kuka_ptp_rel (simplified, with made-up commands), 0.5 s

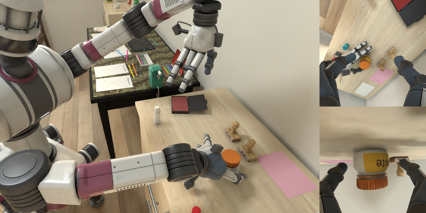R joints 125 -1 89 41 117 39 59, 881 154 870, 39 72 -58, -88 48 1, 96, tips 0 -57 145, 23 101 130, 0 56 147, -23 102 130. L joints 158 22 81 48 -68 -114 -78, 733 233 1092, 0 0 -100, 27 96 0, 70, tips 0 50 145, 23 -100 131, 0 -38 146, -23 -101 130. Torso joints 32. Camera 896 -297 1391, -38 70 -61, 88 48 0

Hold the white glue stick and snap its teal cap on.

R: PTP_REL {A1 1.79, A2 4.11, A3 -1.32, A4 6.76, A5 -0.96, A6 -0.92, A7 3.89}
R: GRIP(96.9)
R: SET_index({index_x 0.0, index_y 0.6, index_z -1.0})
L: PTP_REL {A1 0.01, A2 0.01, A3 -0.05, A4 0.19, A5 0.08, A6 0.09, A7 0.66}
L: GRIP(70.0)
L: SET_thumb({thumb_x 0.0, thumb_y -3.1, thumb_z 0.0})
L: SET_middle({middle_x 0.0, middle_y -5.6, middle_z 0.5})
